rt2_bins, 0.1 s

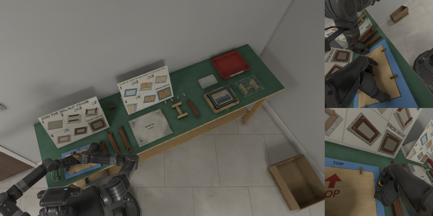R 423 -137 14, 0 0 -100, 83 -56 0, 3, tips 16 33 109, 19 58 110, 6 45 62, -10 43 56, -22 42 51. L 368 31 25, 0 0 -100, -6 100 0, 68, tips 16 10 123, 15 -102 124, 6 -44 74, -10 -40 66, -21 -39 60. Base. Camera -244 -359 1709, 41 -21 -89, -43 -90 1

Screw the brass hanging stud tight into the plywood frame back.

0 128 128 128 128 128 128 232 128 125 127 128 131 128 128 128 130 128 128 129 128 128 128 128 128 128 128 128 128 114 128 128 128 128 128 128 128 128 128 128 128 128 128 128 128 128 128 128
